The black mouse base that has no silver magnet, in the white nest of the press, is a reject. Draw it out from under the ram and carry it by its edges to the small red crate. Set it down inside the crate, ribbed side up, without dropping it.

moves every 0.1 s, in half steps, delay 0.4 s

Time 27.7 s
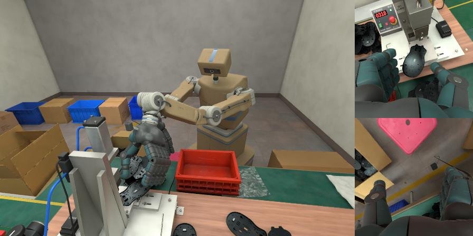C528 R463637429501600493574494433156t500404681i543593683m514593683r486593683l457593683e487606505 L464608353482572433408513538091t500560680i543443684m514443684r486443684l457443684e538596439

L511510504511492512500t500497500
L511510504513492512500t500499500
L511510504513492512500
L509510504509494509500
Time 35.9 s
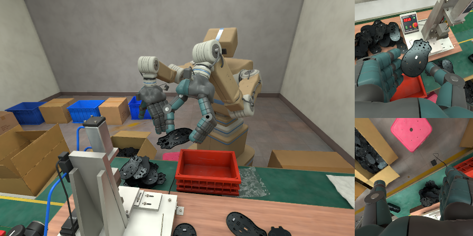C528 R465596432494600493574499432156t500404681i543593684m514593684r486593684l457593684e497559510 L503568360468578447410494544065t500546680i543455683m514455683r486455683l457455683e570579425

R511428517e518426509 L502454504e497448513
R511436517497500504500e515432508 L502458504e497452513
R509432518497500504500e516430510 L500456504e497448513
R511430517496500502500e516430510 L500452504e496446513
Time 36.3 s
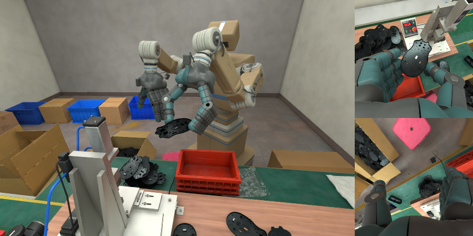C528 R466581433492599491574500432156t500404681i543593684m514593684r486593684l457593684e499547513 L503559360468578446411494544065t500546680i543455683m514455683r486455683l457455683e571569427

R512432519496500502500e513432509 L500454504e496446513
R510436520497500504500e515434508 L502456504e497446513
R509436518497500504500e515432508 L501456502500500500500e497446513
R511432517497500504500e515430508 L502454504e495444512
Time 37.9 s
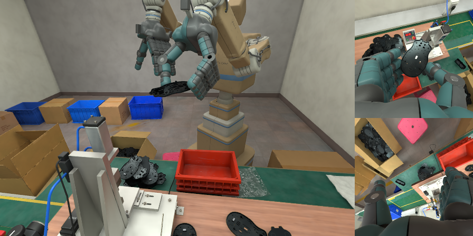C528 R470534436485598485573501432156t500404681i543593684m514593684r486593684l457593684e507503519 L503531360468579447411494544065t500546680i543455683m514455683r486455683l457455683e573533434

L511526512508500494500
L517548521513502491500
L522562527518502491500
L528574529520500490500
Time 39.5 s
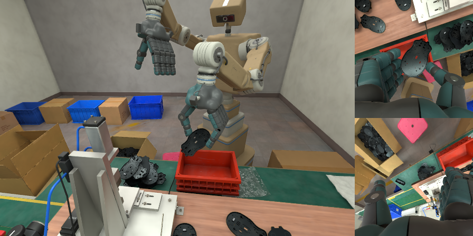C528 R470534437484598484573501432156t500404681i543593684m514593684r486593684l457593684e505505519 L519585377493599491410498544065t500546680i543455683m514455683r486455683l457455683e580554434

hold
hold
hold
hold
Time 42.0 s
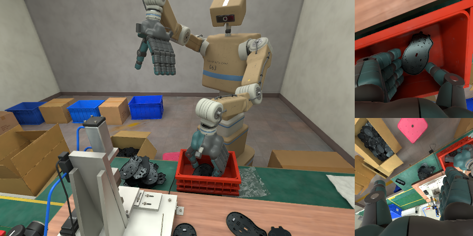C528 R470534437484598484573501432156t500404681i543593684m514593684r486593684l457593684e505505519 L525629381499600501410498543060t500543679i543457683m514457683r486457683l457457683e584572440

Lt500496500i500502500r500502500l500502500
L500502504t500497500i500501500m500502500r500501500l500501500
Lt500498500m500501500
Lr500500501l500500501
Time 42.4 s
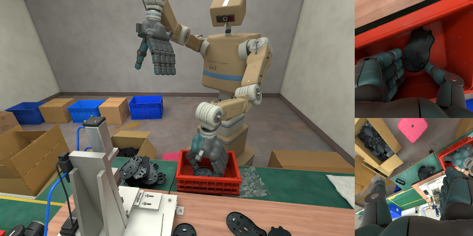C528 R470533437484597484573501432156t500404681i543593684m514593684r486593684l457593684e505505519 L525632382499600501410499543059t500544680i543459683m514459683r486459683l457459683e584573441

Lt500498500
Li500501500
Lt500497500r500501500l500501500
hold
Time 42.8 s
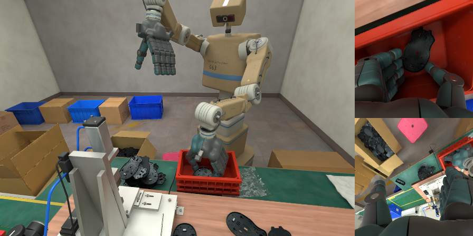C528 R470534437484598484573501432156t500404681i543593684m514593684r486593684l457593684e506505519 L525632382500600501410499543061t500545680i543459683m514458683r486459683l457459683e583573441

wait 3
R503500510
Lt500498500i500501500m500501500
L503500505t500499500i500501500r500501500
L503498505t500501500i500499500m500499500r500499500l500499500
Lt500502500i500498500m500498500r500498500l500498500
Lt500502500i500497500m500497500r500497500l500497500
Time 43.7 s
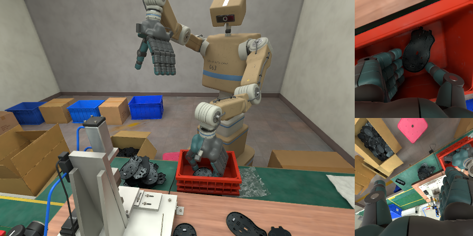C528 R470534437484598484573501432156t500404681i543593684m514593684r486593684l457593684e506505519 L525632382500600501410500543061t500545680i543458683m514458683r486458683l457458683e583572441

Lt500503500i500497500m500497500r500497500l500497500
L504496503t500507500i500493500m500493500r500493500l500493500
L504490503t500509500i500491500m500491500r500488500l500488500
L504478504498500501500r500490500l500488500
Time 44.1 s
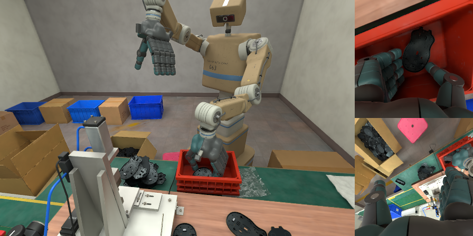C528 R470534436484598484573501432156t500404681i543593684m514593684r486593684l457593684e506504519 L525632382500600501410499543063t500546681i543458683m514458683r486458683l457458683e583573441

L502456504r500495500l500494500
L499434503r500499500l500498500
L499412503l500500501
L502400504l500501500
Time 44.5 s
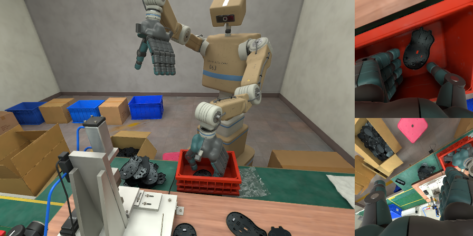C528 R470534436484598484573501432156t500404681i543593684m514593684r486593684l457593684e506504519 L525632382499600501410499543074t500551681i543451683m514451683r486451683l457451683e584573441

L501398502l500501500
L499410503l500500501
L499432503l500500501
L502454504l500500501
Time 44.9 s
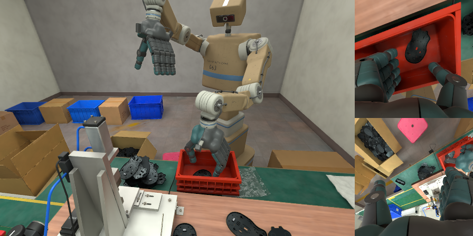C528 R470534436484598484573501432156t500404681i543593684m514593684r486593684l457593684e506504519 L525619381499600500410499543083t500555681i543447683m514447683r486447683l457447683e584570439

L502476504l500500499
Ll500500499
Ll500499500
Ll500499500
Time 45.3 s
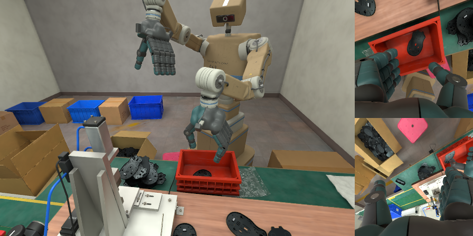C528 R470534436484598484573501432156t500404681i543593684m514593684r486593684l457593684e506504519 L525600381499600500410499543083t500556681i543447684m514447684r486447684l457447684e583562436

Ll500499500
Ll500499500
R505500513 L503496505l500499500
Ll500499500
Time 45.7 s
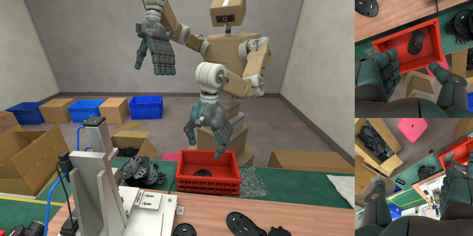C528 R470534436484598484573501432156t500404681i543593684m514593684r486593684l457593684e506504519 L525598381499600501410499543083t500556681i543447683m514447683r486447683l457447683e582560435

Ll500499500
Ll500499500
Ll500499500
Ll500499500
Ll500499500
Ll500499500
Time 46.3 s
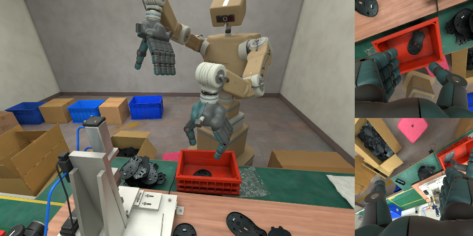C528 R470534436484598484573501432156t500404681i543593684m514593684r486593684l457593684e506504519 L525598381499600501410499543083t500556681i543447683m514447683r486447683l457447683e582560435

Ll500499500
Ll500499500
Ll500499500
Ll500499500
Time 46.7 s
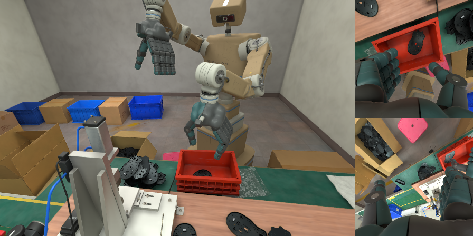C528 R470534436484598484573501432156t500404681i543593684m514593684r486593684l457593684e506504519 L525598381499600501410499543083t500556681i543447683m514447683r486447683l457447683e582560435

Ll500499500
Ll500499500
Ll500499500
Ll500499500
Ll500499500
Ll500499500
Ll500499500
Ll500499500
Ll500499500
Ll500499500
Ll500499500
Ll500499500
Ll500499500
Ll500499500
Ll500499500
Ll500499500
Ll500499500
Ll500499500
Ll500499500
Ll500499500
Ll500499500
Ll500499500
Ll500499500
done
